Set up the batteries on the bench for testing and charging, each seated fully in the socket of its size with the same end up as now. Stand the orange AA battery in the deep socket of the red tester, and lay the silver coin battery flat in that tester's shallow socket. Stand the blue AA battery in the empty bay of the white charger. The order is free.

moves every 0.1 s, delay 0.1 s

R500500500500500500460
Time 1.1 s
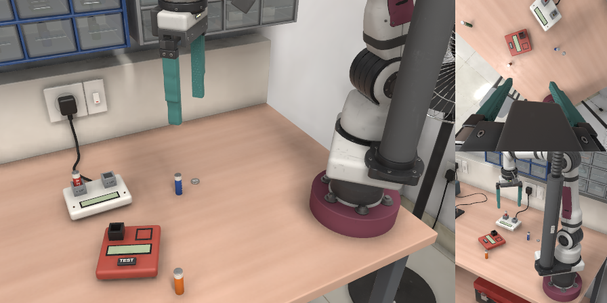C533 R486573391500600500530500595080

R499505504500500500460
R497514509500500500460
R496524516500500500460
R494533522
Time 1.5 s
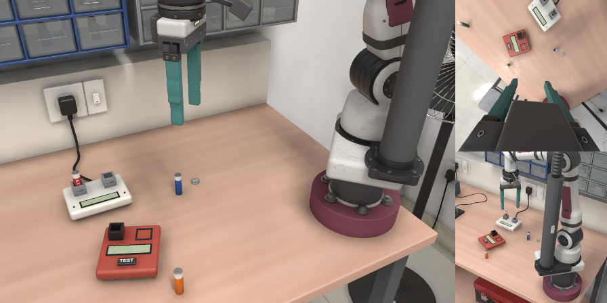C533 R485577393500600500530500595050

R492539526
R492541527
R492542528
R492542528
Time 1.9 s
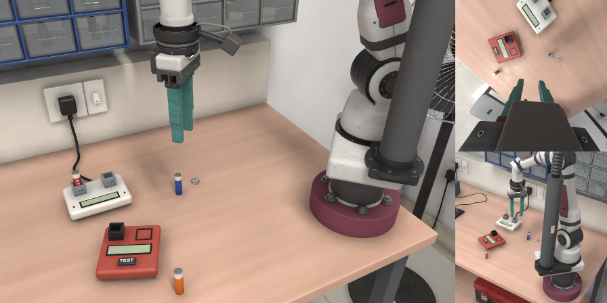C533 R482594404500600499530501595032

R492542528
R492543529
R492541528501499501500
R492540527
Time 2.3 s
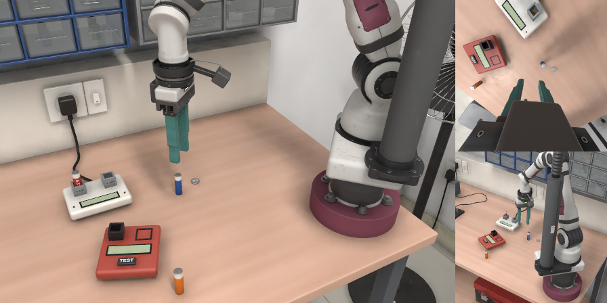C533 R478612416501600499530501595032

R493534523
R495525517
R497515510
R498506505
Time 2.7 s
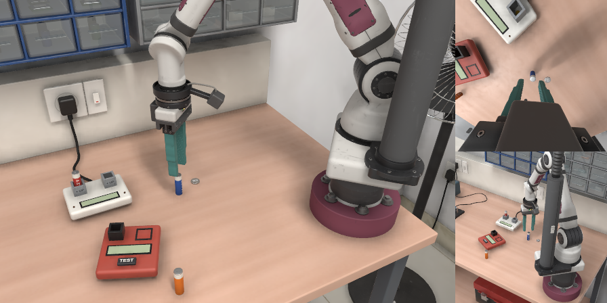C533 R476625425500600499529500596032

R499501501
hold
hold
R500505500
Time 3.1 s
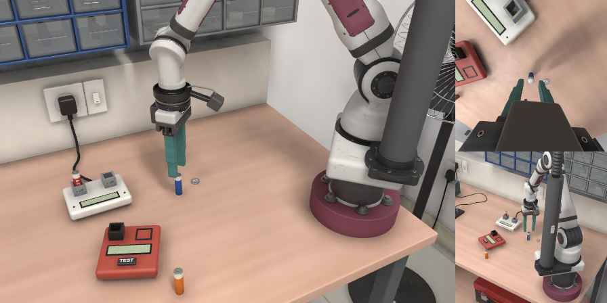C533 R476626425500600500529500596032

R500513500
R500519500
R500519500
R500514500
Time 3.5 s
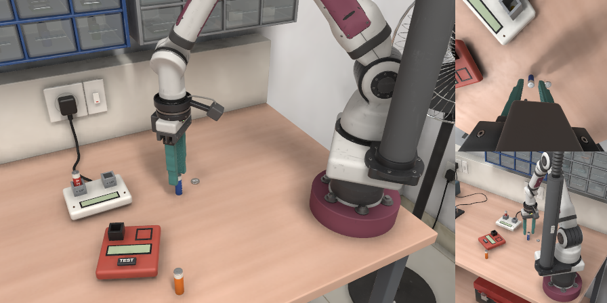C533 R476632425500600500529500596032

hold
hold
R500499500500500500468
hold
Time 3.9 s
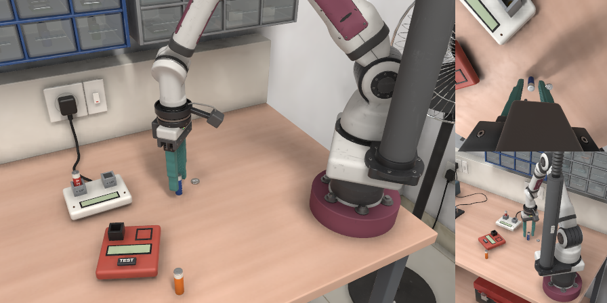C533 R476634425500600500529500596032

R500500500
hold
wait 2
R498489500
R493478499
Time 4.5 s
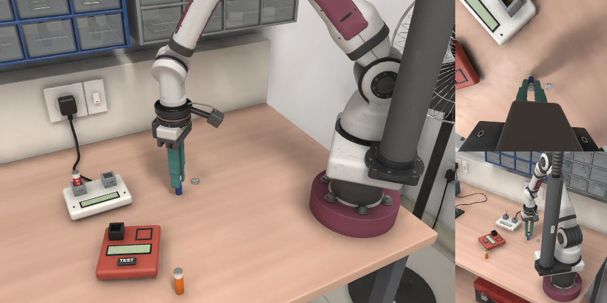C533 R476634425500600500529500596013

R478474499500499500500
R463475499
R453478499500498500500
R449481499
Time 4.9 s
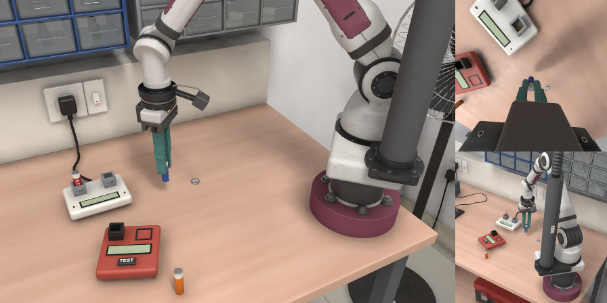C533 R467624425500600500528500596013

R448484499500498501500
R451486499
R465498500
R479510500
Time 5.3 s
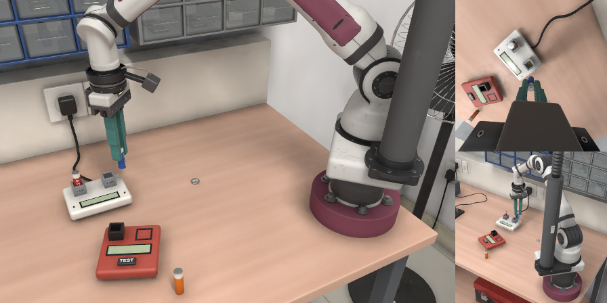C533 R446617425501600500526500597013

R490511500500499501500
hold
hold
hold
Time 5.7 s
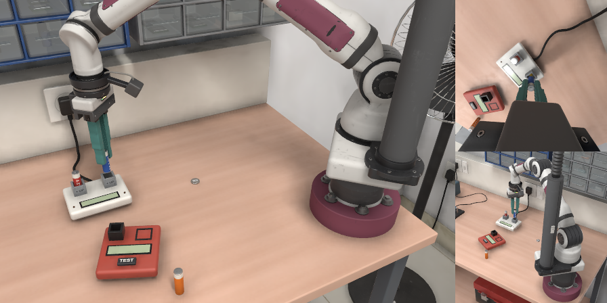C533 R440620425500600500525500597013

R501504500
R501507500
R500510500
R500512500
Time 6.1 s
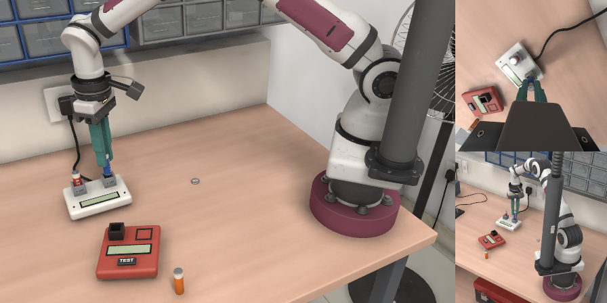C533 R440622425500600500525500597013

R500513500
R500515500
R501517500
R501517500
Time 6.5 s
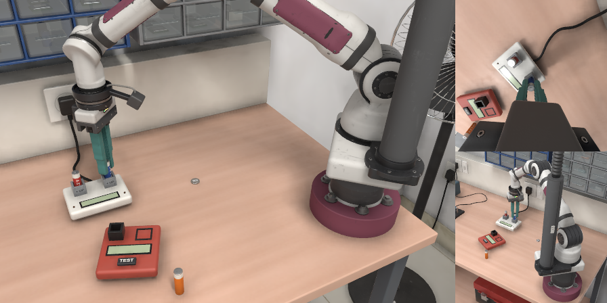C533 R440626425500600500525500597013

R501512500
hold
hold
R500506500
R500503500
R500502500
R500501500500500500515
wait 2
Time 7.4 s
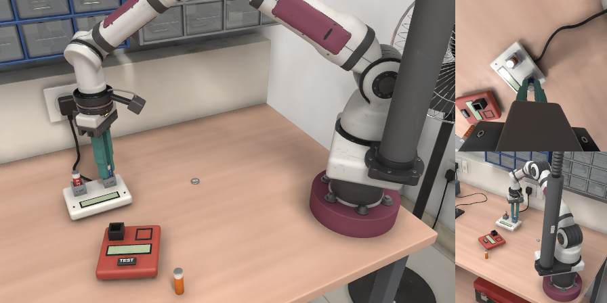C533 R440628425500600500525500597013

hold
hold
hold
R500489500500500500505
R501479500
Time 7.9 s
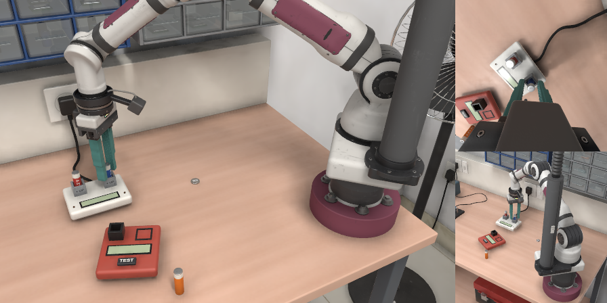C533 R440628425500600500525500597028

R506472502
R514472504
R527486507
R540503510
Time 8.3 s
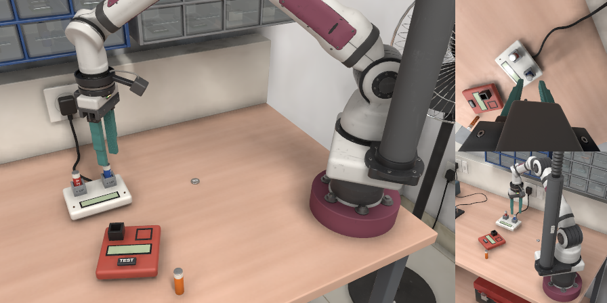C533 R443618425500600500525500597033

R546514512
R548518512
R548520512
R548520512
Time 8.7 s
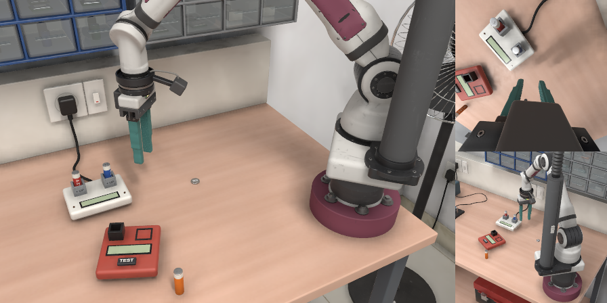C533 R461622430499600500525500597033

R546521512
R541522510
R528522507
R514520504
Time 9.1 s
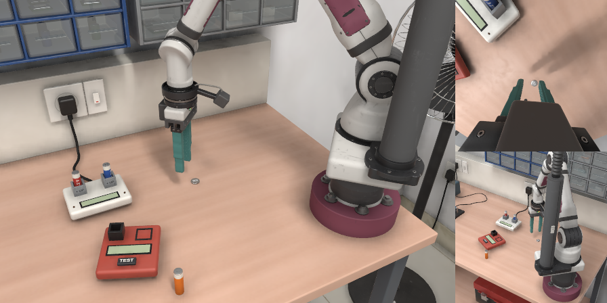C533 R480630435499600500525500597033

R505512501
R502504500
hold
R500500500
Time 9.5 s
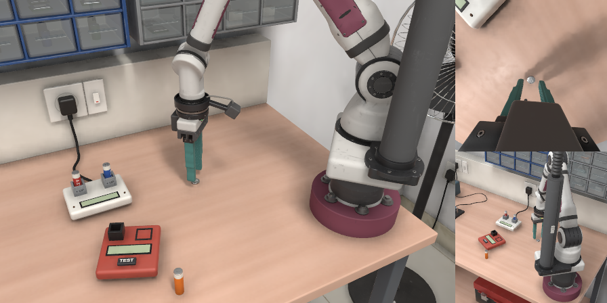C533 R484636436500600500525500597033

R500501500
R500505500
R500510500
R500511500
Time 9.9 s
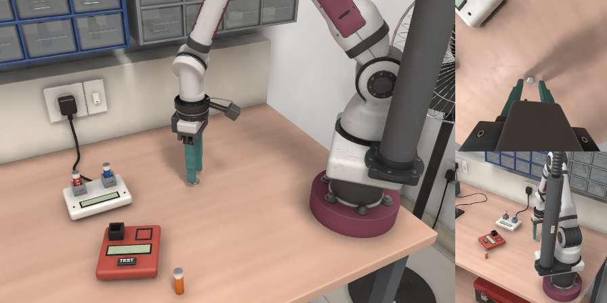C533 R484637436500600500525500597033

R499509500
R500506500
hold
R500500500
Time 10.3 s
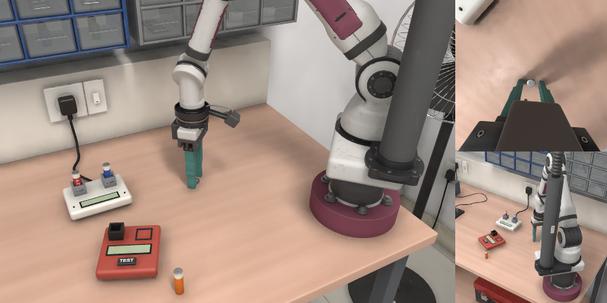C533 R484641436500600500525500597033

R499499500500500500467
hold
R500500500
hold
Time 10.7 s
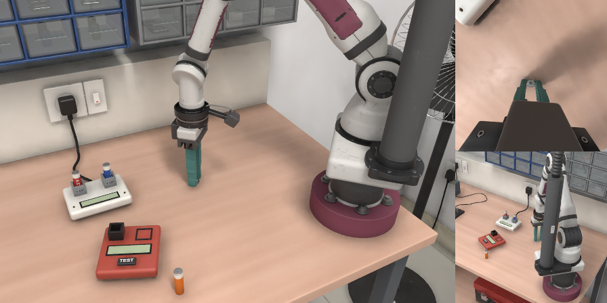C533 R483641436500600500525500597019

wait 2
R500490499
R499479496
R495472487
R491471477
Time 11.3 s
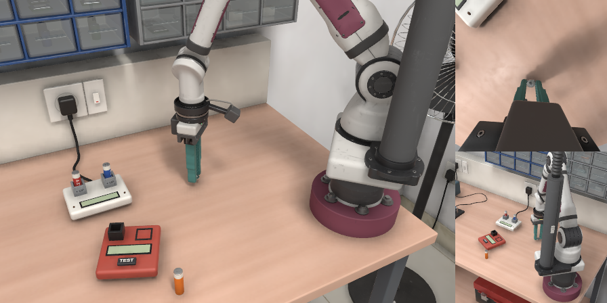C533 R483636435500600500525500597019

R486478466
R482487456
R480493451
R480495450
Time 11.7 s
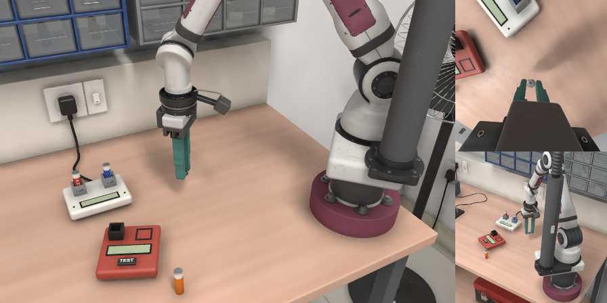C533 R478627422500600501525499597020

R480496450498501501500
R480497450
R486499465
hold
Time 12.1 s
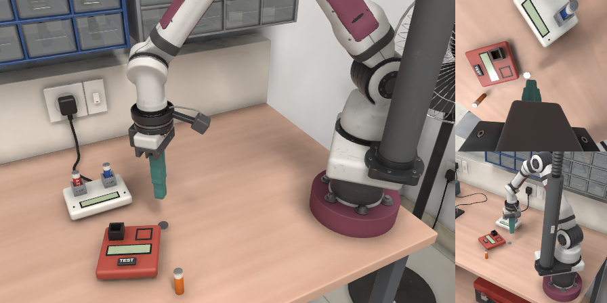C533 R469625401500600501526499597000

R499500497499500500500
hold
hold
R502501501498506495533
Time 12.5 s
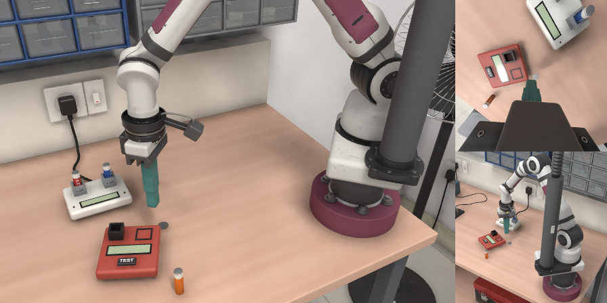C533 R468625397500600500526500597000

R503503502496511490500
R504504502495513489500
R503503501495513489500
R503503501495514489500
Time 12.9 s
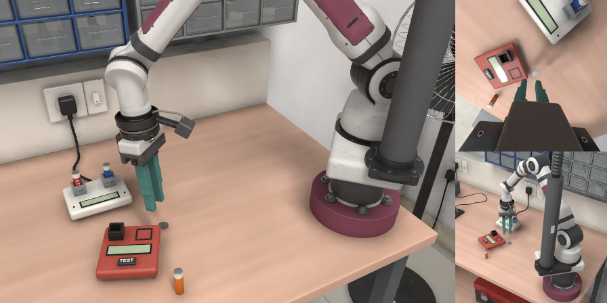C533 R469626398511599495538501592025

R503503501494514489500
R503503501494513490500
R503502501493513490500
R503502501492514490500
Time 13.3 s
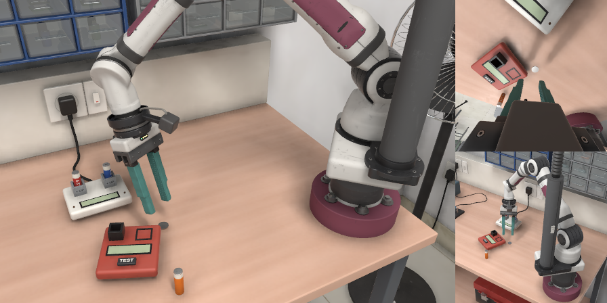C533 R470627398524596483556500583033

R502502501492514491500
R502502500492513491500
R501502500491513491500
R501503500491513492500
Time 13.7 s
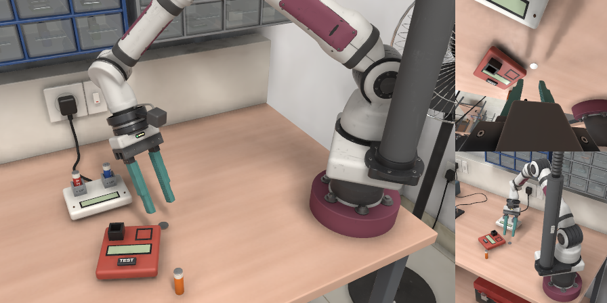C533 R471627398532588466572500570033

R501502500491513493500
R500502500490514493500
R500502501489514494500
R500502501489513494500
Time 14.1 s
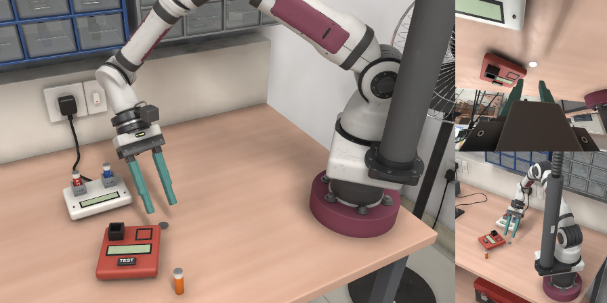C533 R471628398534579448584500554033

R500502500490513495500
R500503500490513495500
R500503500489513496500
R499505501488513496500
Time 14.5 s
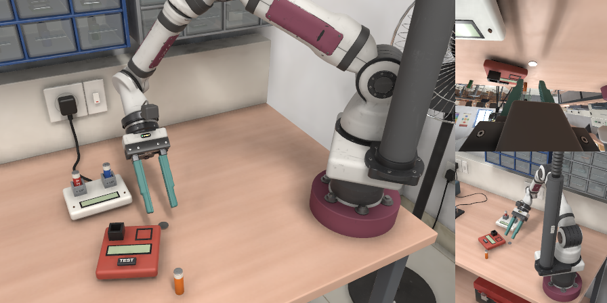C533 R471629398527566430593500537033

R498506501489513497500
R498510501491511498500
R499512501493508499500
R500508500496504499500
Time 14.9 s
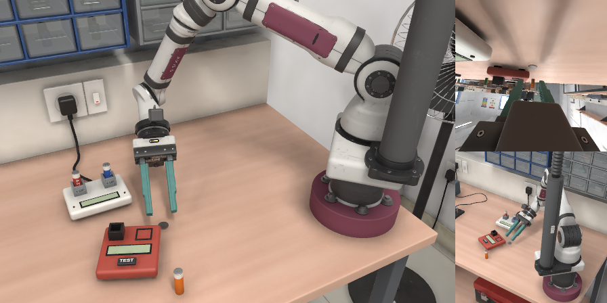C533 R471632399516553417598500519033

R500503500
hold
hold
R501505500
